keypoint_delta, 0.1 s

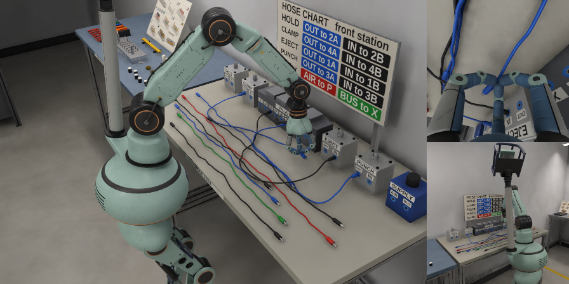R 255 961 1324, 7 99 -12, 89 0 45, 3, tips 0 -11 134, 9 6 133, -5 5 133. Base. Camera 1004, -4 56 83, 100 7 0

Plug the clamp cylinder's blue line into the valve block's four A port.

R498499501506500501498500499t500505497i496497498m502497498 B500500500
